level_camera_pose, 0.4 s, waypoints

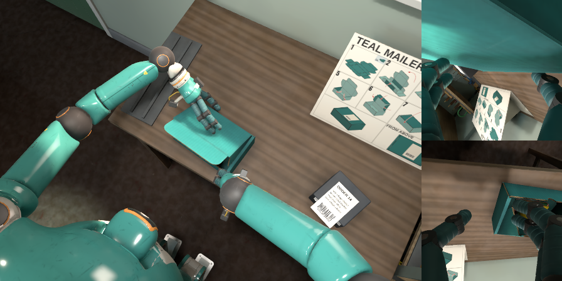R 2 888 164, 1 96 28, -92 -10 38, 55, tips 0 -37 145, 12 36 147, -12 35 147. L -62 936 380, 60 62 -50, 2 62 79, 110, tips 0 64 146, 12 -63 146, -12 -63 147. Base. Camera 1042, -8 95 31, 100 8 0
R500722291501596528408490538055t500500500i500500500m500500500 L485734345560562450502562579110t500500500i500500500m500500500 B500500500

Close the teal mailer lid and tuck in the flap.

R481718294491599492406494535055 L482734344561562451501562579110i500502500
